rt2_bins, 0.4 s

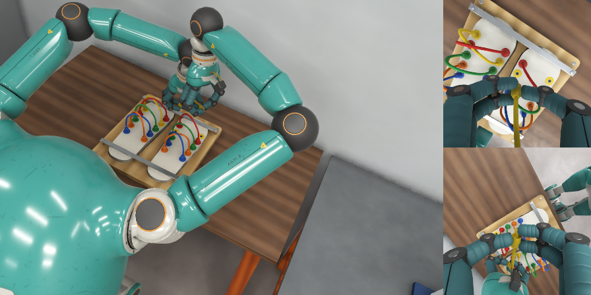R 411 -161 1039, -10 -12 -99, -88 48 3, 5, tips 0 -13 129, 12 9 131, -12 9 131. L 502 -55 915, 11 14 -98, 48 -87 -7, 2, tips 0 12 129, 12 -7 131, -12 -6 130. Base. Camera -255 -421 1752, 62 17 -76, 43 -89 15

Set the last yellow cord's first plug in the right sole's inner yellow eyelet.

0 130 136 102 135 121 123 255 128 128 128 128 128 128 128 128 128 126 128 125 118 146 61 255 128 128 128 128 128 128 128 128 128 128 128 128
